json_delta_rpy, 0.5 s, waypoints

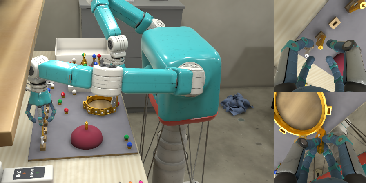R 265 -63 104, -2 0 -100, -100 2 2, 0, tips 0 -7 122, 15 0 123, 0 6 123, -14 0 122. L 583 166 105, 0 0 -100, -3 -100 0, 39, tips 0 26 123, 26 0 123, 0 -26 123, -26 0 123. Base. Camera 485 1355 819, -19 -87 -45, -98 19 5

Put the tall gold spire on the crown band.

{"right": {"position": {"x": 0.6, "y": -0.1, "z": -0.4}, "thumb": {"thumb_x": 0.0, "thumb_y": 5.0, "thumb_z": -2.5}, "index": {"index_x": -7.0, "index_y": -0.5, "index_z": -3.1}, "middle": {"middle_x": 0.0, "middle_y": -8.5, "middle_z": -4.5}, "ring": {"ring_x": 6.5, "ring_y": -0.5, "ring_z": -2.5}}, "left": {"position": {"x": -0.3, "y": -0.4, "z": -6.9}, "rotation": {"roll": 0.0, "pitch": 0.0, "yaw": 0.2}, "grip": 0.23, "thumb": {"thumb_x": 0.0, "thumb_y": -5.0, "thumb_z": 0.0}, "index": {"index_x": -5.0, "index_y": 0.0, "index_z": 0.0}, "middle": {"middle_x": 0.0, "middle_y": 5.0, "middle_z": 0.0}, "ring": {"ring_x": 6.0, "ring_y": 0.0, "ring_z": 0.0}}, "base": {"forward": -0.1, "left": 0.0, "turn_left": 0.0}}
